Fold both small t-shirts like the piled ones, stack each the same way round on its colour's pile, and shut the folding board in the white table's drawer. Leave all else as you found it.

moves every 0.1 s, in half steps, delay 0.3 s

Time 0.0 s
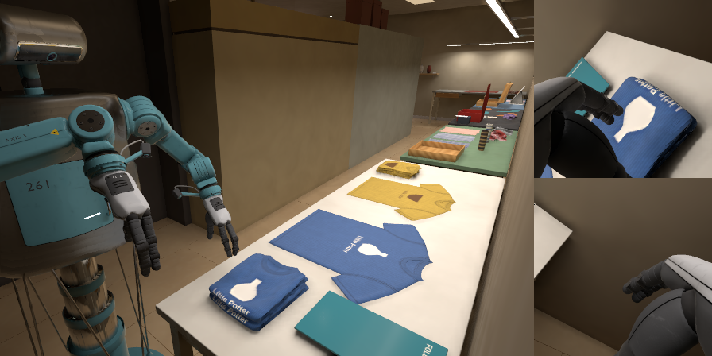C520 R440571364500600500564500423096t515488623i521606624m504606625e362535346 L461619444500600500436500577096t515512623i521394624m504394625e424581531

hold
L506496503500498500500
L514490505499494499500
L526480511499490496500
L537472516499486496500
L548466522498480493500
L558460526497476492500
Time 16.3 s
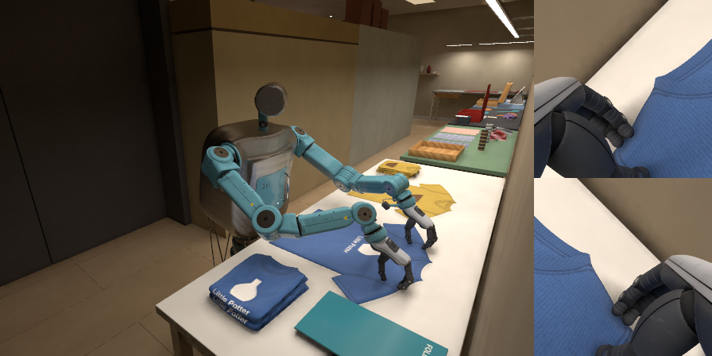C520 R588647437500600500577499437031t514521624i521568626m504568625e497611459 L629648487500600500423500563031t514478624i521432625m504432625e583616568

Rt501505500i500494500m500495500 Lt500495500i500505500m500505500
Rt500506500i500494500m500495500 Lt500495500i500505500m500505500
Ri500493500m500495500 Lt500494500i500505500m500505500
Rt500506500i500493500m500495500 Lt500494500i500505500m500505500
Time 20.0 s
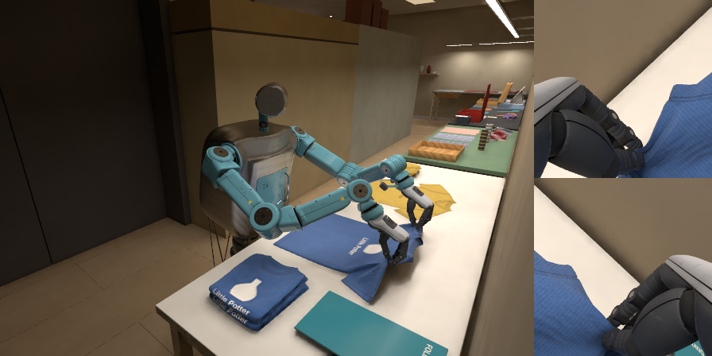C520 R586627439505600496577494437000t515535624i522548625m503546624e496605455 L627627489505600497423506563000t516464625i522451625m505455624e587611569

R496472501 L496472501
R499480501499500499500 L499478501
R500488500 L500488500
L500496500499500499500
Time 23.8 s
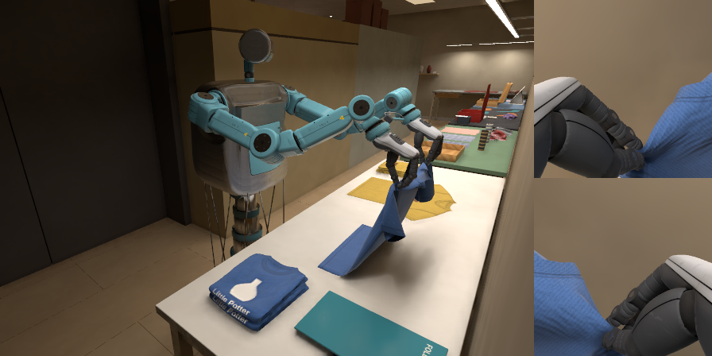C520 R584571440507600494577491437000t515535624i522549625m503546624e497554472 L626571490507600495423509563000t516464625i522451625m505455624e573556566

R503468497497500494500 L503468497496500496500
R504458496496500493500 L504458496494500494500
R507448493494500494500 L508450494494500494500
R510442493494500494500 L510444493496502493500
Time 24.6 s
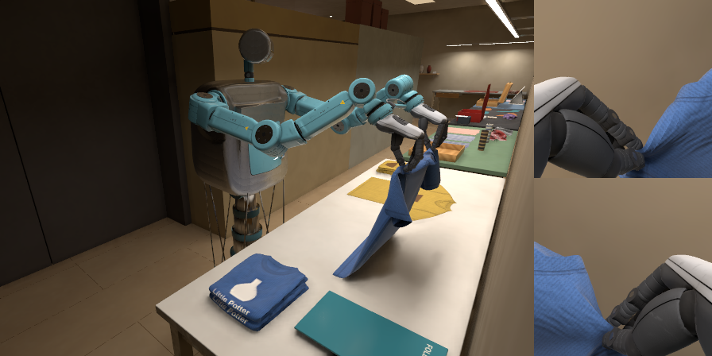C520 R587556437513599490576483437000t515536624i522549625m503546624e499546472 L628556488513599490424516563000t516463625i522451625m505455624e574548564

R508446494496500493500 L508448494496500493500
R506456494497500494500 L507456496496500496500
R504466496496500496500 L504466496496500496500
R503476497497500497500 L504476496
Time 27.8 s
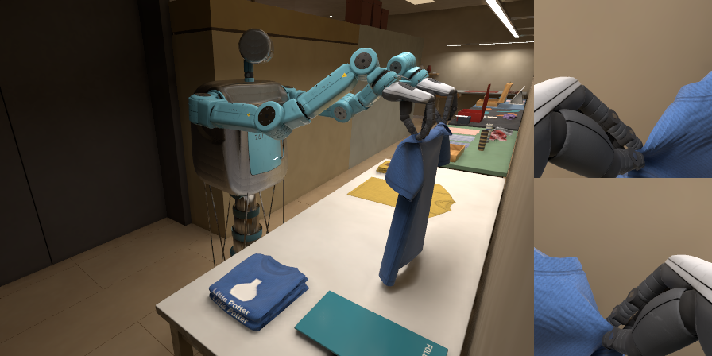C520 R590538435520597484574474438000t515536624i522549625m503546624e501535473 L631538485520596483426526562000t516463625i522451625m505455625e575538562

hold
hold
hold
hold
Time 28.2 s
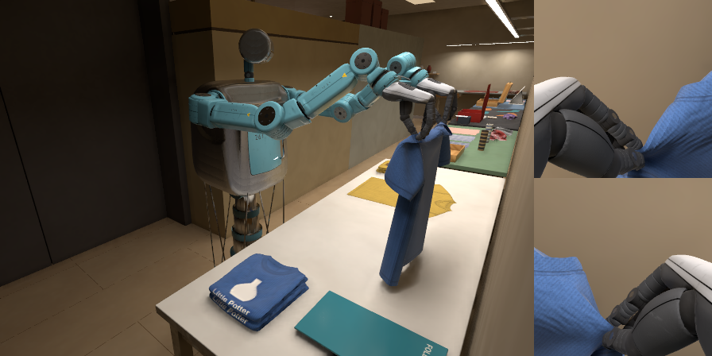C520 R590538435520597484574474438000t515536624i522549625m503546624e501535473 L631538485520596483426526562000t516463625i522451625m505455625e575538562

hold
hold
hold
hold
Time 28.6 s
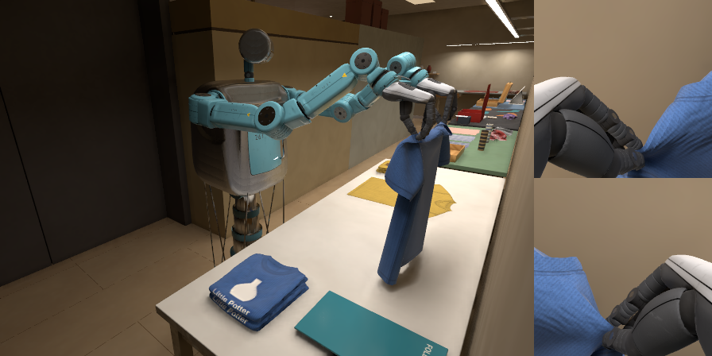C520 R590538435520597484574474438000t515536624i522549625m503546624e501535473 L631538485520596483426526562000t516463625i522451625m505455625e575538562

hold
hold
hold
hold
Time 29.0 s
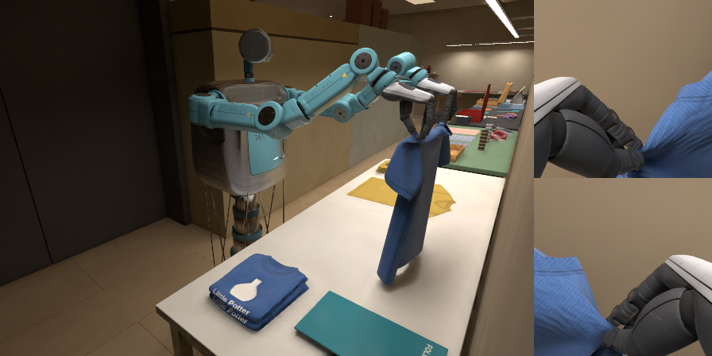C520 R590538435520597484574474438000t515536624i522549625m503546624e501535473 L631538485520596483426526562000t516463625i522451625m505455625e575538562

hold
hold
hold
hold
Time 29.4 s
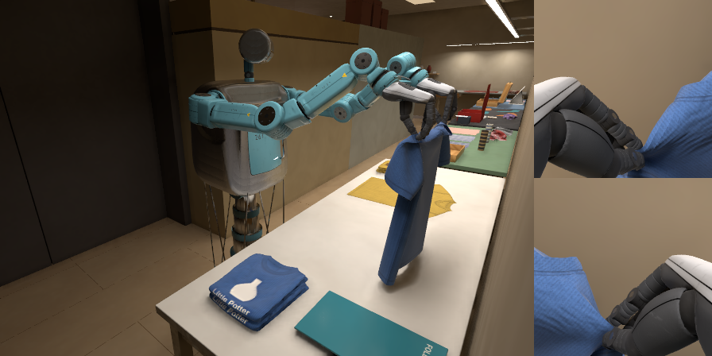C520 R590538435520597484574474438000t515536624i522549625m503546624e501535473 L631538485520596483426526562000t516463625i522451625m505455625e575538562

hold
R506504497497500497500 L504504496499500499500
R510510493496500496500 L511510491497500494500
R514520488496500493500 L514522488496500493500
R513528490494500492500 L513530490493500493500
R497536500493500493500 L497536503493500493500
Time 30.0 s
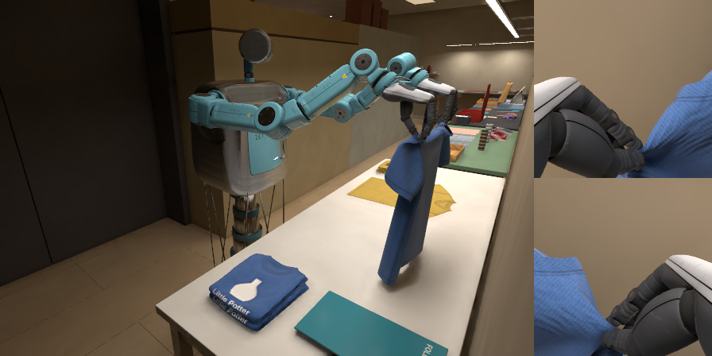C520 R591539434522596482574472439000t515536624i522549625m503546624e501536473 L632539484522596482426528561000t516463625i522451625m505455625e575538562

R479542516496500496500 L481540517
R468542525 L469542526e511562538
R465538528499500499500 L467538529499500499500e519548546
R467538529e464546479 L467538529e512546542
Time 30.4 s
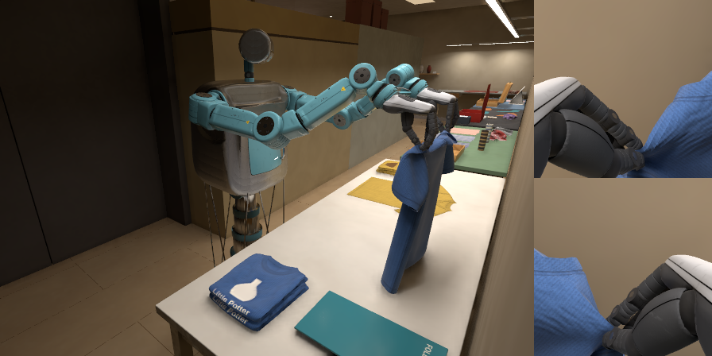C520 R591546434526594478572466440000t515536624i522549625m503546624e498546471 L632546485526594478427534560000t516463625i522450625m505455625e575549565

R465538528e461540479 L465538528
R464540526e470544493 L464538526
R465538528e475548503 L465538528
R467536529 L468538530
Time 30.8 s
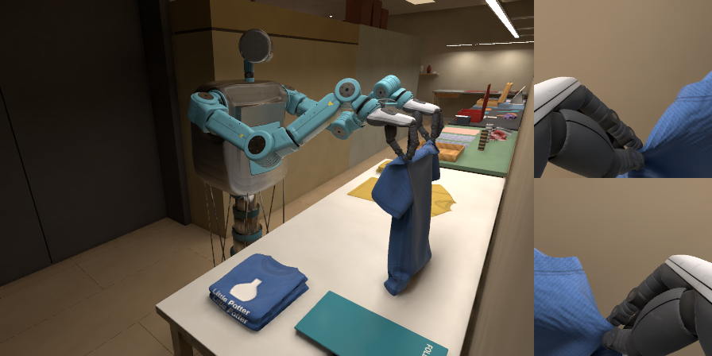C520 R583554440527594477572465440000t515536624i522549625m503546624e491557468 L625555491527594477428535560000t516463625i522450625m505455625e577559574

R467538526 L467538529
R467538526 L467538526
R465538528 L467538526
R465538528 L465538528
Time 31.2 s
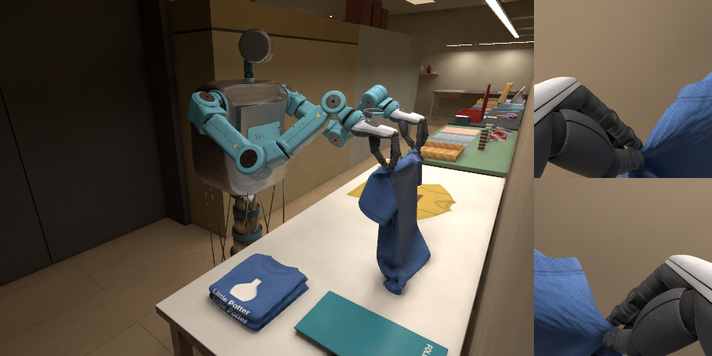C520 R576563446527594478572465440000t515536624i522549625m503546624e485568468 L617563497527594477428535560000t516463625i522450625m505455625e575569580

R467538529 L467538529
R467538529 L467538529
R467538526 L465538528
R467538526 L467538526
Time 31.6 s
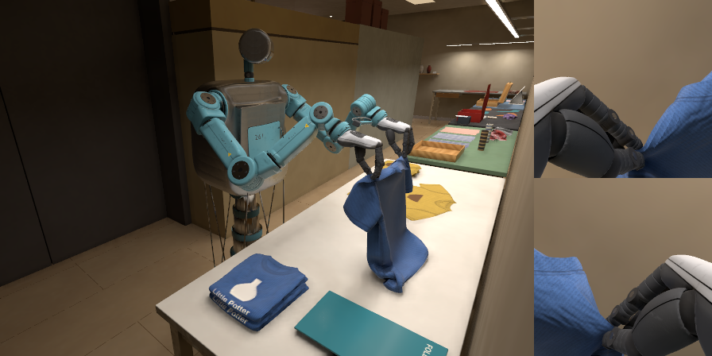C520 R569571453527594478572465440000t515536624i522549625m503546624e478576470 L610571503526594477428535560000t516463625i522450625m505455625e572578587

R465538528 L467538526
R465538528 L467538529
R467538529 L467538529
R467538529e462522505 L465538528e484522537
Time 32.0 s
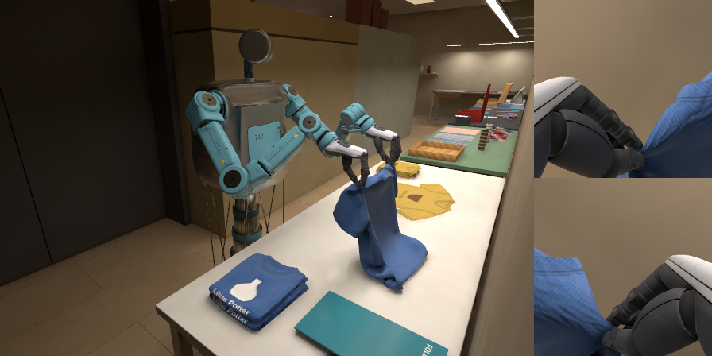C520 R561579458527594478572465440000t515536624i522549625m503546624e471583472 L603579509526594477428535560000t516463625i522450625m505455625e568585594

R467538526e462522505 L467538526
R467538526 L468540527
R467538526 L468540527
R467538529 L465538528
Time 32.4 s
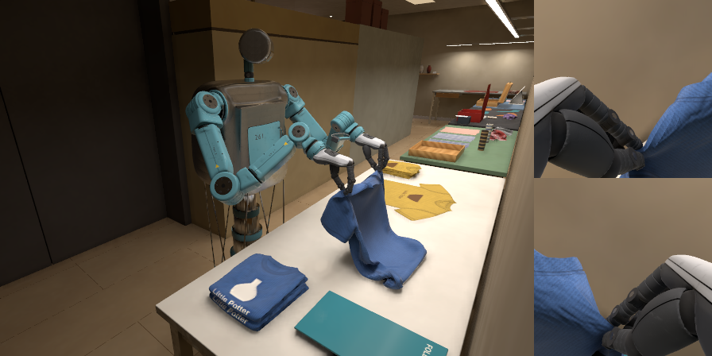C520 R554587465527594478572465440000t515536624i522549625m503546624e462589474 L595587515526594477428535560000t516463625i522450625m505455625e564590602

R465540528501500501500 L465538528
R467540526 L468538527503500500500
R468538527 L468540527
R467538526 L467540526
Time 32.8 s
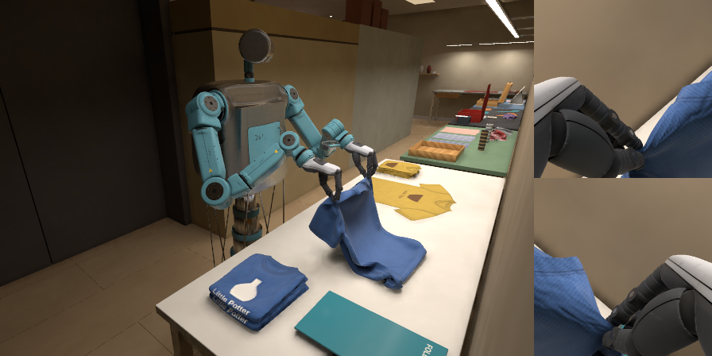C520 R547596470527594478572465440000t515536624i522549625m503546624e454594477 L588596521526594477428535560000t516463625i522450625m505455625e559595610

R467538526 L467538526
R467540526 L468538527
R467540526 L468540527
R468540527e455504512 L468540527e474502544
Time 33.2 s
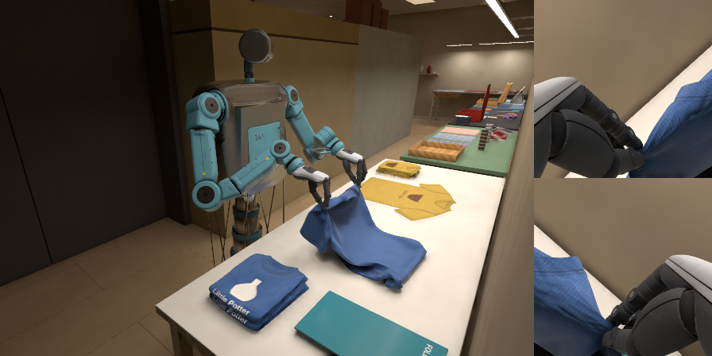C520 R539604476527594478572466440000t515536624i522549625m503546624e445597481 L581604527526594478428534560000t516463625i522450625m505455625e553598619

R467540529e458502512 L465540528e475500543
R467538526 L465540528
R467540526 L468540527
R467540526 L469540526
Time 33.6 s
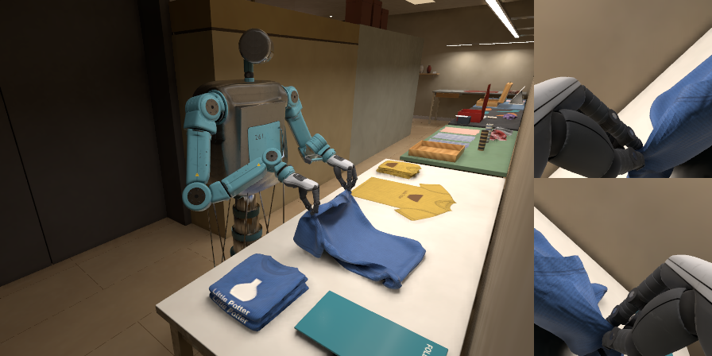C520 R532613482526594478572466440000t515536624i522549625m503546624e436599484 L574613532526594478428534560000t516463625i522450625m505455625e547599628

R468540525 L468540525
R469540526 L467542526
R468542527 L468542527
R467542526 L469540526
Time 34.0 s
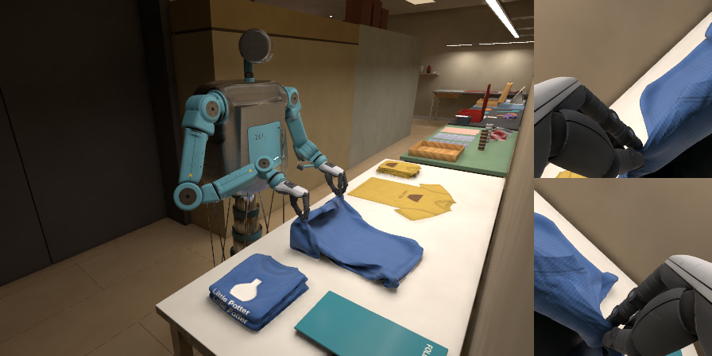C520 R525621488526594478572466440000t515536624i522549625m503546624e427599488 L567621538526594478428534560000t516463625i522450625m505455625e540599636

R468540525 L468540525
R468540525e469494512 L467542526e479492530
R468542525e470494510 L468542527
R469542526e473496513 L469542526
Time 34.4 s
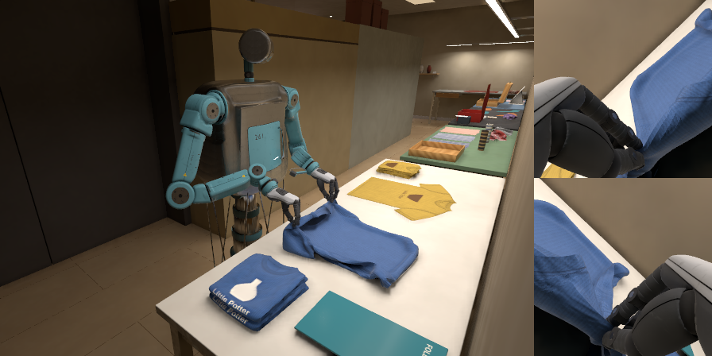C520 R518630494526594478572466440000t515536624i522549625m503546624e419599493 L560630544526594478428534560000t516463625i522450625m505455625e534598643

R469542526 L471542525m501509494
R474538522 L474536522
R478532517 L478530517
R483522514 L483524514
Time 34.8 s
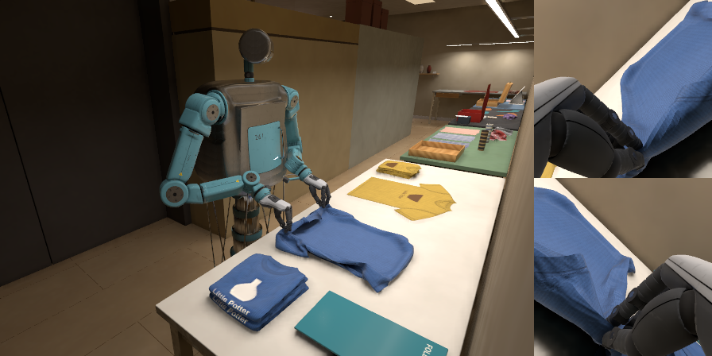C520 R512639499526594478572466440000t515536624i522549625m503546624e413598496 L553639549526594478428534560000t516463625i522450625m504455624e529597648

R487516510 L487518510m502508495
R493508504 L494510506
R499504501
L500500500
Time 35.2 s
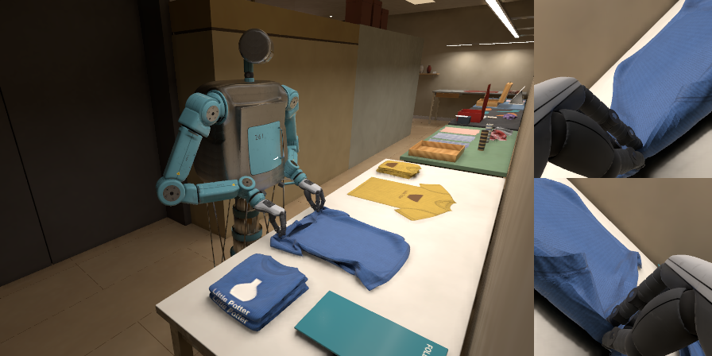C520 R508644502526594478572466440000t515536624i522549625m503546624e410598498 L549645553526594478428534560000t516463625i522450626m503456624e526596650

R500500500
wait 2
Rt504531486i497479489m502493496 Lt503468485i496522489m501506496
Rt502516494i499495497m501504499 Lt501484493i498507496m500494500
Rt501494499i500514501m500519502 Lt500506498i499486500m499479502
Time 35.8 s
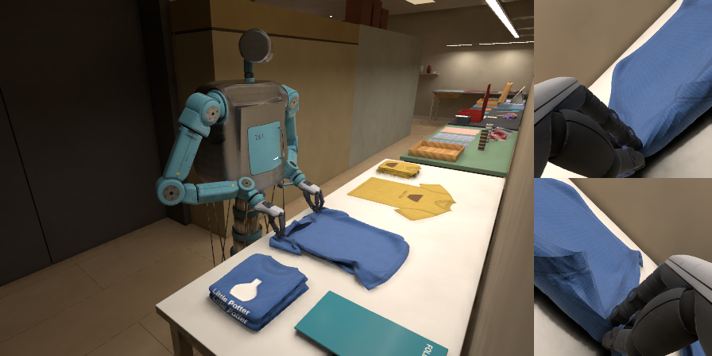C520 R508645503526594478572466440000t515536624i522549625m503546624e410598498 L549645553526594478428534560000t516463625i522450626m504456624e526596651

Rt500483500i500521501m500522501 Lt499518500i500478501m501471503
Rt500479501i499524499m501523501 Lt500522501i499479500m501477501
Rt500485501i499516499 Lt499515501i500485499
Rt500495500i500507499 Lt500505500i500494499m501496499
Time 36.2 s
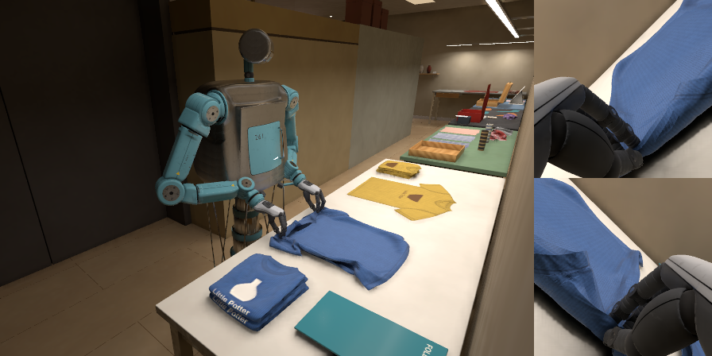C520 R508645503526594478572466440013t515532623i522560626m503561625e410598498 L549645553526594478428534560013t516467623i521440626m503438626e526596651

Ri500501500
hold
hold
hold
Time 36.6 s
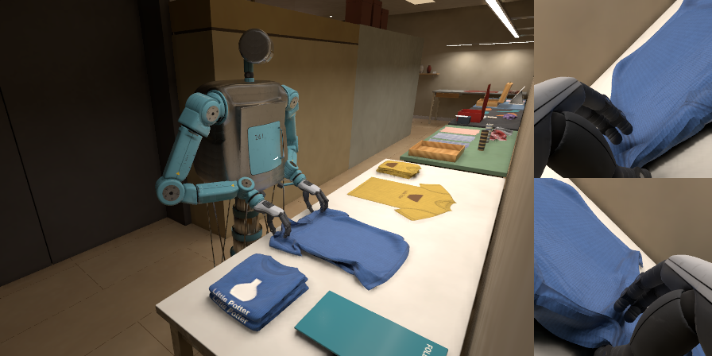C520 R508645503526594478572466440041t515519624i521575625m504574625e410598498 L549645553526594478428534560040t515481624i521426625m504426625e526596651

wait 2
R501494499503498503500 L500494500501500504500
R500486497506498506500 L503486500504502507500
R501476496507498510500 L506476500509504508500
R501468496510496515500 L506468500513504512500
R503456494513494518500 L506458500514504517500
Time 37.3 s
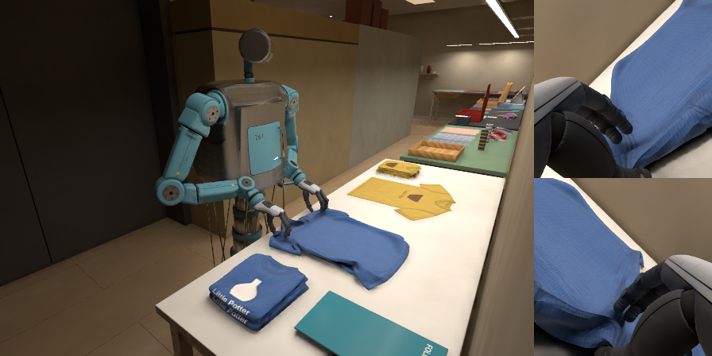C520 R508644502525595480574469440041t515519624i521575625m504575625e410597497 L549644553524595480427531561040t515481624i521425625m504426625e527595651

R501448493516494521500e529500467 L507448498517506519500
R504442490516494521500 L511440497519508521500
R510436484516494521500 L517436494517506519500e553506457
R518432478516496521500 L525432488517502519500
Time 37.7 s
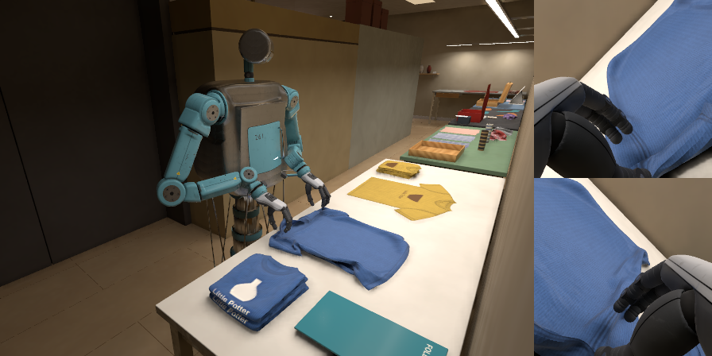C520 R507635502513599490579484440041t515519624i521575625m504575625e414597492 L550635553512599489427516566040t515481624i521425625m504426625e533596648

R524430473516498521500 L531430482517500519500
R528426468513502518500 L535426478516500518500
R530424465510504515500 L539424477512498514500
R529428467510504513500e593488470 L539428479509496511500
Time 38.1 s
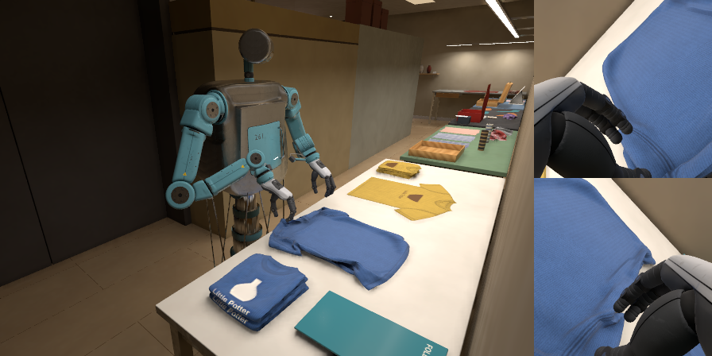C520 R510620497498600502582503442041t515519624i521575625m504575625e427598486 L554621551498600502428497569040t515481624i521425625m504426625e544598636

R529434470509502511500e581454428 L536434480509496511500e569472428
R529434467507502510500e569408383 L538434478510498510500e621422453
R530428460507504513500e561382379 L545428477510496510500e639386468
R532422458509506514500e556384407 L549422478510494513500e618378470
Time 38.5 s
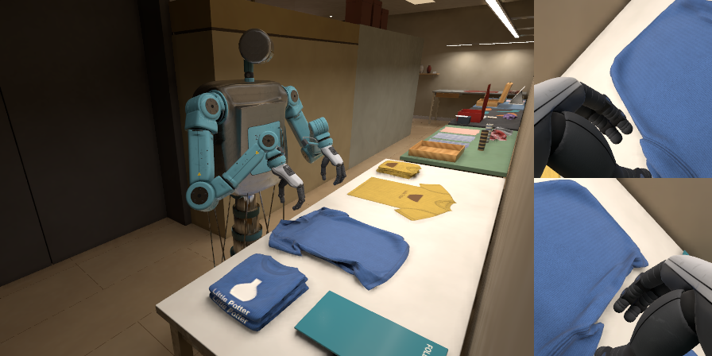C520 R516605491489599510580515441041t515519624i521575625m504575625e447594477 L562605547488599509427485567040t515481624i521425625m504426625e556596618

R532418461510504513500e550394434 L546418478510494513500e587388467
R529424464510504510500e540410455 L541424478509496511500e560404469
R528434468509504508500e532424470 L536434480507498510500e542420474
R522448474507502507500e524438478 L529448484506498508500e529434481
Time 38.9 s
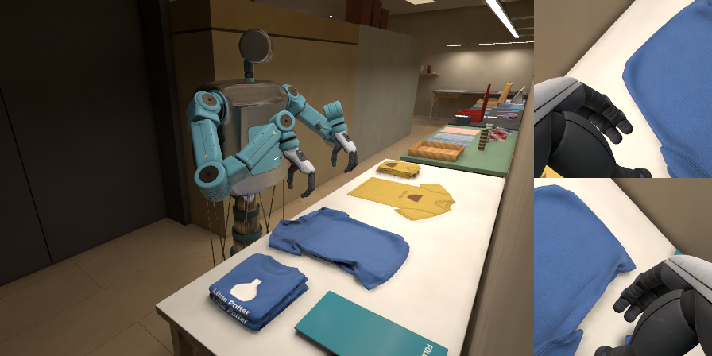C520 R522589483480597516576526440041t515519624i521575625m504575625e459571456 L571589542480597517427474563040t515481624i521425625m504426625e581572610

R515460481506500506500e515448484 L521460490504498507500e521446490
R508476489504500504500e507464490 L513476493e513464496
R504490496 L506490497
L501498499500500500500
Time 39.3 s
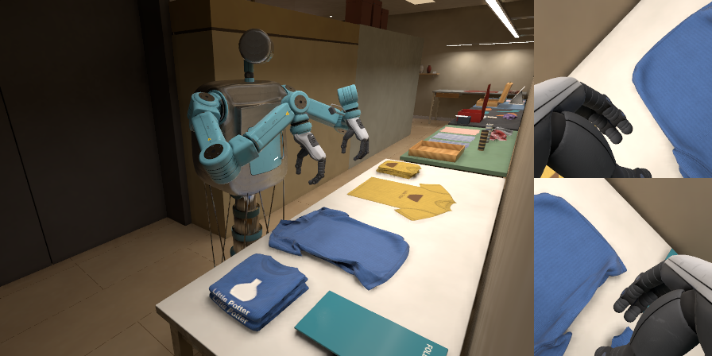C520 R527577477474594521573533440041t515519624i521575625m504575625e464557451 L578577539474594521428466560040t515481624i521425625m504426625e589557606

L500500500
hold
B500500496
B500500484
B500500467
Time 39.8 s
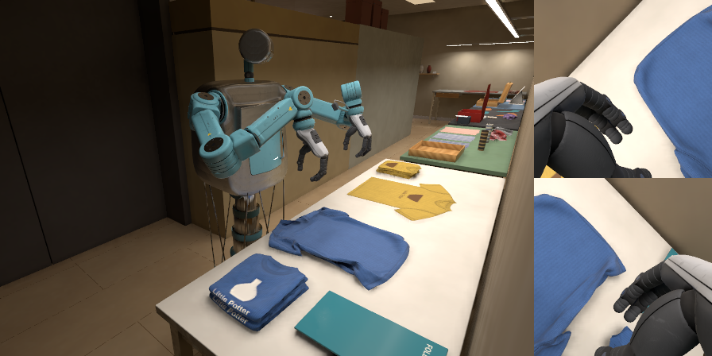C520 R527575477474594522573534441041t515519624i521575625m504575625e464554450 L578575538473594521428466560040t515481624i521425625m504426625e589555606

B500500452
B500500442
B500500436
B500500437
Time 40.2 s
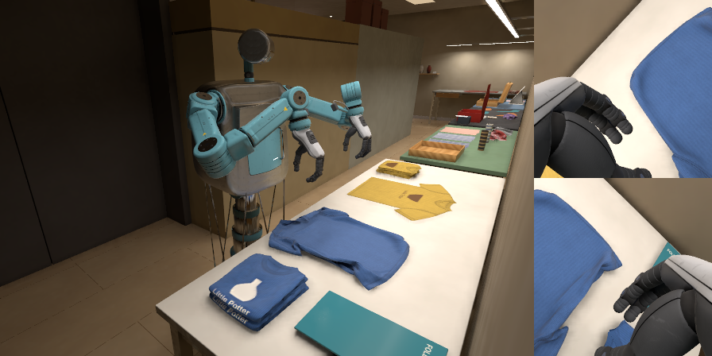C520 R521575473475594524568534436041t515519624i521575625m504575625e453555451 L576575531475594523432466565040t515481624i521425625m504426625e592555595

B500500443
B500500453
B500500467
B500500484
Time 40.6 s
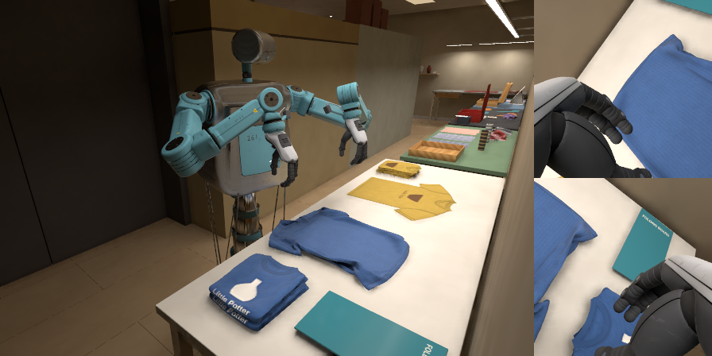C520 R498575464481594529553534423041t515519624i521575625m504575625e430555457 L564575509481594528447466578040t515481624i521425625m504426625e594555571

hold
hold
hold
hold
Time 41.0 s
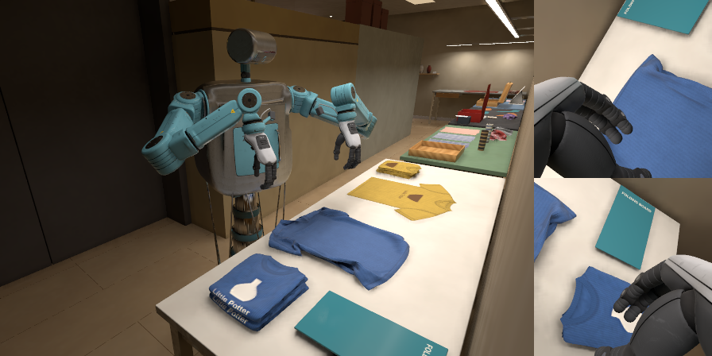C520 R491575463483594530548534419041t515519624i521575625m504575625e423555459 L560575504482594529452466581040t515481624i521425625m504426625e593555563

R501502501499494499500 L500502494500502500500
R504502504500488497500e491490497 L503502489497504500500e504490501
R506504508500482497500e483482495 L504504482496506499500e507484501
R506506511500476494500e480478495 L505506477496508499500e506484500
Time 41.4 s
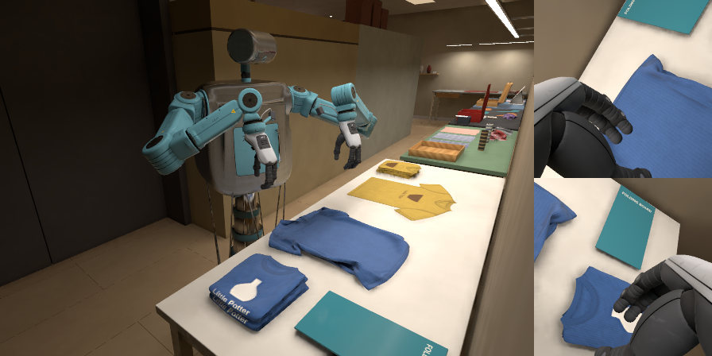C520 R492575463483594530549534420041t515519624i521575625m504575625e423555459 L560575504482594529452466581040t515481624i521425625m504426625e593556563

R507508513498470493500e479484496 L507508470494512497500e504484499
R507508513500466492500e482494499 L506508465493514499500e503482497
R512508514500464492500 L506508465493514499500e500490494
R510510515500464492500 L506508465493512499500e497500492
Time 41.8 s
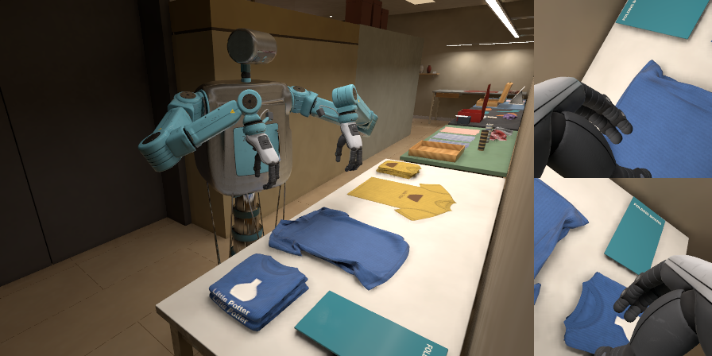C520 R493577465482595526562532428041t515519624i521575625m504575625e419551458 L561577499485595527456468584040t515481624i521425625m504426625e594552563

R510510515500464492500 L508508463493512499500e496506493
R509510514500464492500 L508510463493514499500e494504492
R512508514500464492500 L508510463491514497500
R510508515500462492500 L506510465490514499500
